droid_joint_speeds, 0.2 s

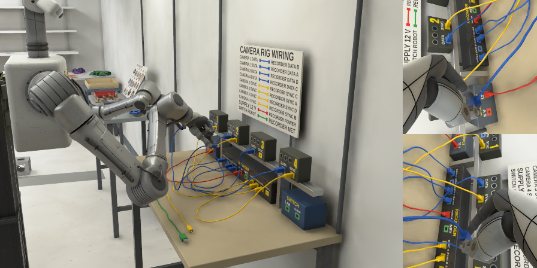R joints 36 12 -42 114 -2 -91 -9, 639 -38 194, 50 -40 -77, 62 78 -1, 3, tips 16 37 134, 17 64 135, 7 48 68, -11 47 60. L joints 21 49 -23 123 29 -70 -20, 643 338 176, 48 43 -76, -60 80 7, 3, tips 16 -38 134, 17 -65 136, 7 -49 68, -11 -47 60. Torso joints 821. Base. Camera 57 -1441 652, 35 90 -27, 93 -36 0

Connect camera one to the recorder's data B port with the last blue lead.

[0.41, 0.00, -0.33, -0.35, 0.40, 0.33, 0.14, 1.00, 0.000, 0.000, 0.000, 0.000, 0.000, 0.000, 0.000, 0.000, 0.000, 0.000, 0.000, 0.000, 0.05, 0.21, 0.02, -0.17, 0.57, 0.39, -0.54, 1.00, 0.000, 0.000, 0.000, 0.000, 0.000, 0.000, 0.000, 0.000, 0.000, 0.000, 0.000, 0.000, 0.006, 0.000, 0.000, 0.00]
